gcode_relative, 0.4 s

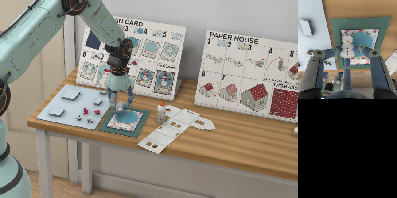R 542 -13 43, 0 0 -100, -20 -98 0, 32, tips 0 -23 146, 21 12 146, -21 12 146. Base. Camera -719 -980 1014, 72 47 -50, 57 -82 5

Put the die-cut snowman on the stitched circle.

G91 G1 X-4.6 Y-34.7 Z-11.7 A0.2 B0.0 C0.5 S16.6
